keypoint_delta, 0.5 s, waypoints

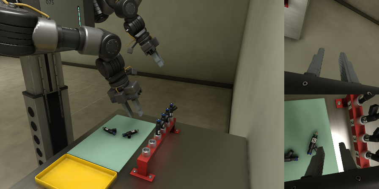R -18 329 659, 40 91 9, 86 -34 -37, 31. L 93 191 920, 61 79 -2, 14 -9 99, 31. Camera 438, 1 36 93, 100 -2 0

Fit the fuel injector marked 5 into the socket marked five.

R464545492544456578521480538 L500500500
